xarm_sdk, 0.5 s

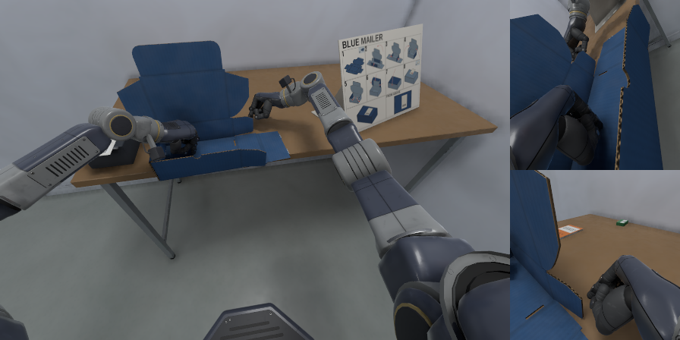R 720 -84 835, -18 61 -77, 87 46 16, 0, tips 21 44 80, 17 48 125, 6 44 74, -10 40 66, -22 38 60. L 601 119 816, 23 -8 -97, -55 82 -19, 0, tips 21 -44 81, 17 -48 125, 6 -44 74, -10 -40 66, -22 -38 60. Base. Head -8 48. Camera 110 -11 1241, 67 -10 -74, -14 -99 0
right.set_servo_cartesian([720.3, -83.8, 834.6, 168.0, -38.2, 125.3])
right.set_gripper_position(0)
right.move_thumb(21.1, 44.2, 80.4)
right.move_index(17.2, 48.1, 124.7)
right.move_middle(6.1, 43.5, 74.2)
right.move_ring(-9.7, 40.0, 66.4)
right.move_little(-22.3, 38.4, 59.9)
left.set_servo_cartesian([600.6, 118.6, 815.8, -168.8, 8.2, -144.6])
left.set_gripper_position(0)
left.move_thumb(21.2, -43.8, 80.5)
left.move_index(17.2, -47.8, 124.5)
left.move_middle(5.9, -43.8, 74.1)
left.move_ring(-10.1, -40.2, 66.4)
left.move_little(-22.1, -38.3, 60.1)
base.move(0.0, 0.0, 0.0)
head.move(-8.3, 47.7)

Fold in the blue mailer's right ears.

right.set_servo_cartesian([674.7, -73.1, 832.6, 169.5, -37.5, 120.5])
right.move_thumb(21.3, 44.3, 80.5)
right.move_index(17.2, 47.9, 124.8)
right.move_middle(6.0, 43.3, 74.1)
right.move_ring(-9.7, 40.0, 66.3)
right.move_little(-22.1, 38.4, 60.4)
left.set_servo_cartesian([599.3, 119.8, 801.4, -170.1, 7.8, -144.9])
left.move_thumb(21.1, -43.9, 80.6)
left.move_index(16.3, -50.2, 125.3)
left.move_middle(5.9, -43.8, 74.0)
left.move_ring(-10.2, -40.2, 66.3)
left.move_little(-22.1, -38.3, 60.0)
base.move(0.1, 0.0, 0.0)
head.move(-8.1, 47.7)
